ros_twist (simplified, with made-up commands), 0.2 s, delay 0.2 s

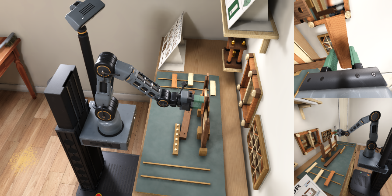R 566 1 321, 100 -1 -2, 2 -4 100, 35. Base. Camera 477 -956 1322, -13 68 -72, 99 16 -3

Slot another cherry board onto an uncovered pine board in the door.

twist: {linear: {x: 0.030, y: 0.004, z: -0.024}, angular: {x: 0.01, y: -0.02, z: -0.02}}
gripper: {position: 0.027}
cmd_vel: {linear: {x: 0.000, y: 0.000}, angular: {z: 0.00}}
